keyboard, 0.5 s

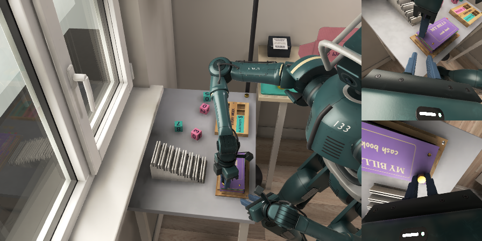R 116 1120 859, 0 100 0, 36 0 -93, 20. L 186 1091 755, -43 57 70, 85 0 52, 25. Base. Camera 1161, -3 68 74, 100 5 0

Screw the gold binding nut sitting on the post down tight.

R> f1 k1 e64 x10
